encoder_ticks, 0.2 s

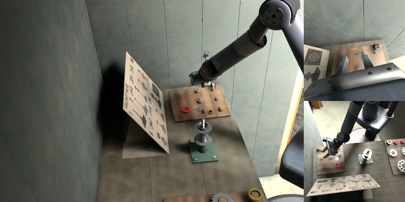R joints -8 47 90 -76 27 -74, 639 -23 902, 58 -37 -72, -54 -84 0, 42. Torso joints 502. Camera -61 926 1727, 58 -54 -62, -73 -68 -9
1961,2577,3074,1184,2361,1206,42,502

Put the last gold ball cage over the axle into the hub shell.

1988,2631,3015,1200,2370,1197,42,502
